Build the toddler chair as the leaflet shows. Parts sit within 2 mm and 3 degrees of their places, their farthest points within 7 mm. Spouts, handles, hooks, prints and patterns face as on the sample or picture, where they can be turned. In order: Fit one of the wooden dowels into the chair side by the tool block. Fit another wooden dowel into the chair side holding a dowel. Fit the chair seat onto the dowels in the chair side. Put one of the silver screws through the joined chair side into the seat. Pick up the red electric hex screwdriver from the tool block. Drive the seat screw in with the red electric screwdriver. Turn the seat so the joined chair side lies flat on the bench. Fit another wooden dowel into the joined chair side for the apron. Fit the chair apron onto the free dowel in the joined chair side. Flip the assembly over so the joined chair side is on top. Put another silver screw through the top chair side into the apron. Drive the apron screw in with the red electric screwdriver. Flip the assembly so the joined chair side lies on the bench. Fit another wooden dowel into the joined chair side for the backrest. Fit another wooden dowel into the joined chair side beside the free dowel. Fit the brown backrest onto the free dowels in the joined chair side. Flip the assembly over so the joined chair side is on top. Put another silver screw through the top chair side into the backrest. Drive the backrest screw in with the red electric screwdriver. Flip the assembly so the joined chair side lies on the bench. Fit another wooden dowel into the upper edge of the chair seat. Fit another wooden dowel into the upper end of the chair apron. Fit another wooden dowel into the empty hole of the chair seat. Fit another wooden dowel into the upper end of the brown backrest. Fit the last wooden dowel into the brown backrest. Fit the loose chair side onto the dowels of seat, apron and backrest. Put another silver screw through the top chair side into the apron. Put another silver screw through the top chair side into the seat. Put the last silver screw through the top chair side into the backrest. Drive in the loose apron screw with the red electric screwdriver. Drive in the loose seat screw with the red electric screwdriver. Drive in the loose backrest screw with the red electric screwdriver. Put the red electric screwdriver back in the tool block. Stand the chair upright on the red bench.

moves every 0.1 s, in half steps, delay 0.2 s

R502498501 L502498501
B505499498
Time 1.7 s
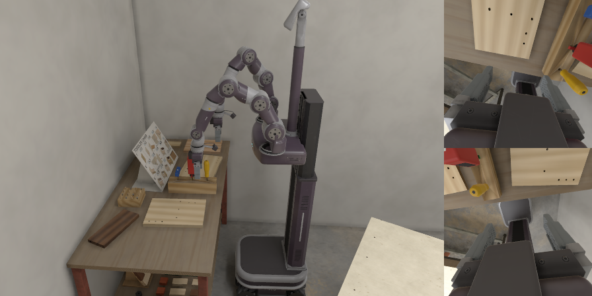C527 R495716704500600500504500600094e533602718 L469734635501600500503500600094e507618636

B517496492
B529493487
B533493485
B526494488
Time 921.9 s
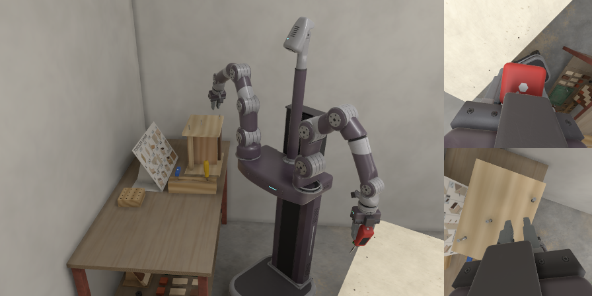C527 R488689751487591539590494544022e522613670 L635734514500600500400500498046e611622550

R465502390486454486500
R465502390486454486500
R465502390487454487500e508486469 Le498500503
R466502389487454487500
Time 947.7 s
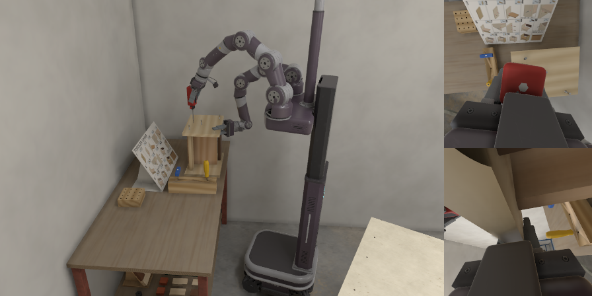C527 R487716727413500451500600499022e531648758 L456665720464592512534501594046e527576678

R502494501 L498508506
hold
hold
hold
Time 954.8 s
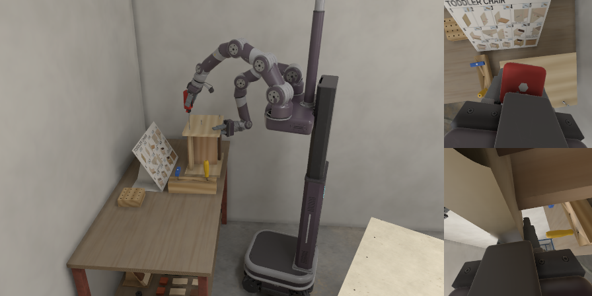C527 R487716727413500451500600499022e531648758 L451675729462592514536501593046e521586685

L501510498
hold
hold
L501510498
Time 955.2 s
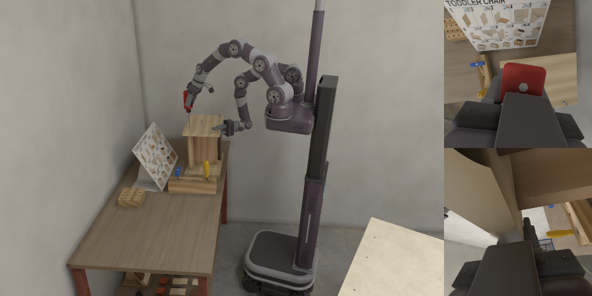C527 R487716727413500451500600499022e531648758 L451675729462592514536501593046e521586685

L501510498
L501510498
L501510498
L501510498
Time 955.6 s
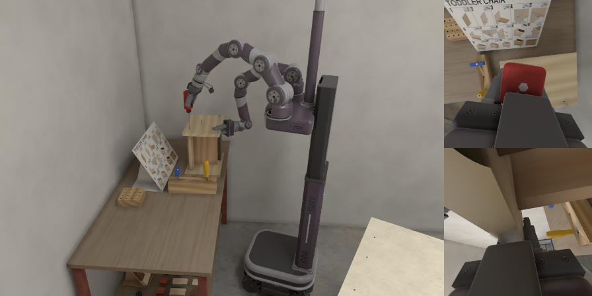C527 R487716727413500451500600499022e531648758 L451675729462592514536501593046e521586685

L501510498
L501510498
L501510498
L501512498
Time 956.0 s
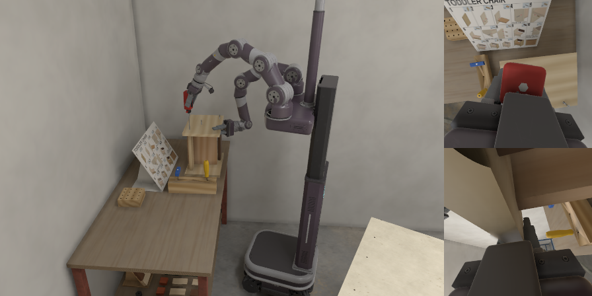C527 R487716727413500451500600499022e531648758 L451675729462592513536501593046e521586686

hold
hold
L501510498
hold
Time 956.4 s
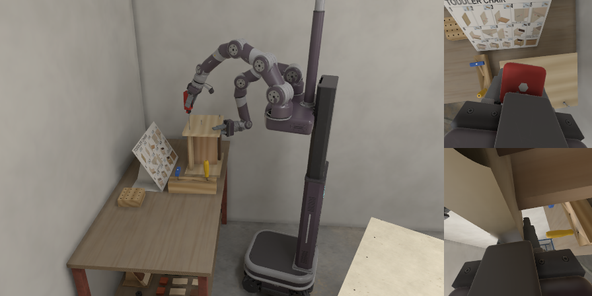C527 R487716727413500451500600499022e531648758 L451676729462592513535501593046e521586686

L501510498
hold
hold
hold
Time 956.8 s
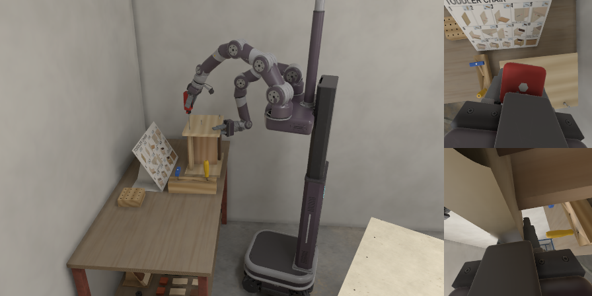C527 R487716727413500451500600499022e531648758 L451676729462592513535501594046e520587686

L501508498
L501508498
L501508498
L501508498
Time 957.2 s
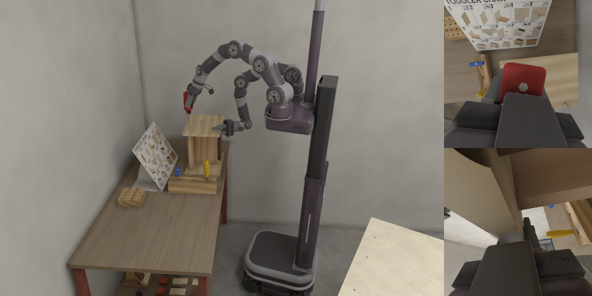C527 R487716727413500451500600499022e531648758 L451677729462592513535501594046e520587686

L501508498
L503508499
L501510498
L501510498
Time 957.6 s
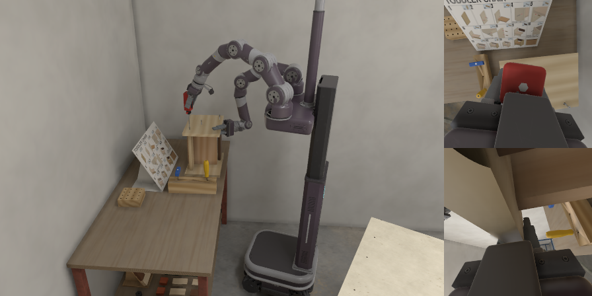C527 R487716727413500451500600499022e531648758 L451677729462592513535501594046e520587686

hold
hold
L501510498
hold
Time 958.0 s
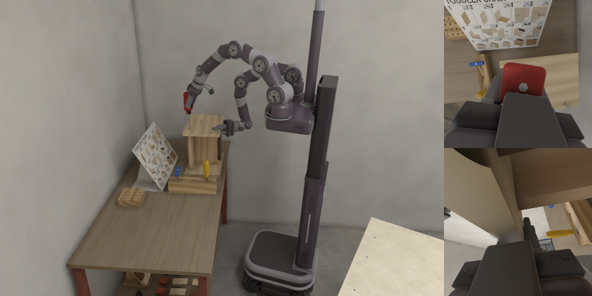C527 R487716727413500451500600499022e531648758 L451677729462592513535501594046e520587686

L501510498
hold
hold
hold
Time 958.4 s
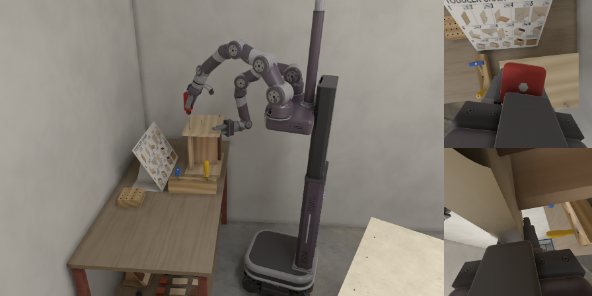C527 R487716727413500451500600499022e531648758 L451677729462592513535501594046e520587686

hold
hold
hold
hold
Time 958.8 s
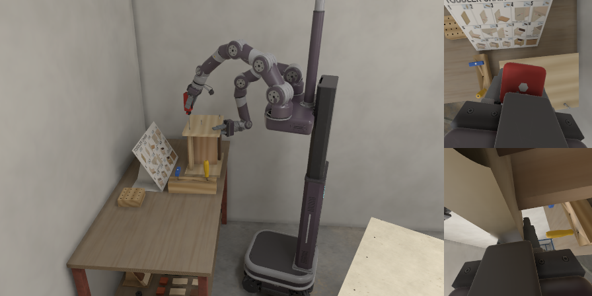C527 R487716727413500451500600499022e531648758 L451678729462592513535501594046e520587686

hold
hold
hold
hold
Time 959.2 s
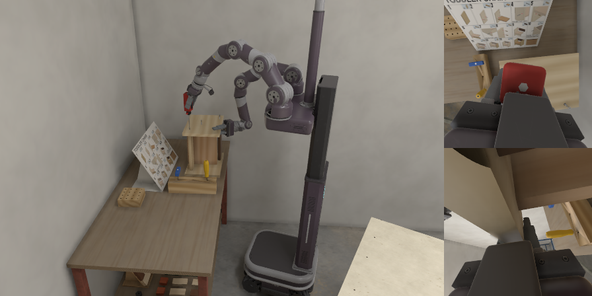C527 R487716727413500451500600499022e531648758 L451678729462592513535501594046e520587686

hold
hold
hold
hold
